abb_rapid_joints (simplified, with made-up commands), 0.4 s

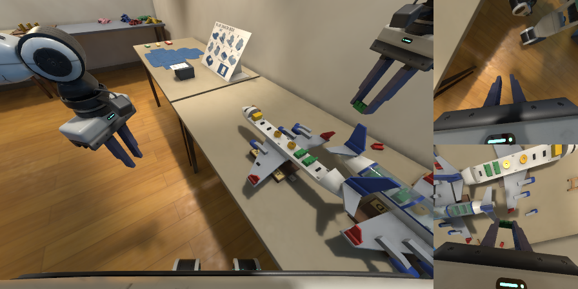R joints 118 56 -100 79 -81 106 -75, 495 -408 246, 2 -6 -100, 99 12 1, 35. L joints 119 55 -111 119 106 -85 136, 386 234 143, 0 0 -100, -97 25 0, 23. Torso joints 268. Base. Head 0 49. Camera 148 0 474, 66 0 -75, 0 -100 0
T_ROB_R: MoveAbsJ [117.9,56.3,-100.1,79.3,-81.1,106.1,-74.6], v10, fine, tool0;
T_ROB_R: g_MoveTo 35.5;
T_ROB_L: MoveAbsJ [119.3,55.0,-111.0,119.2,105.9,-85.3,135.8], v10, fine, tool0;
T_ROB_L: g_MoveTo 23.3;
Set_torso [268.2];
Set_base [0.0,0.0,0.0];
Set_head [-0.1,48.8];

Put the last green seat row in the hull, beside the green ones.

T_ROB_R: MoveAbsJ [121.9,57.1,-101.7,88.6,-75.2,109.2,-101.6], v150, fine, tool0;
T_ROB_R: g_MoveTo 29.5;
T_ROB_L: MoveAbsJ [119.3,55.1,-111.0,119.3,105.9,-85.3,135.8], v10, fine, tool0;
Set_head [-0.1,48.7];
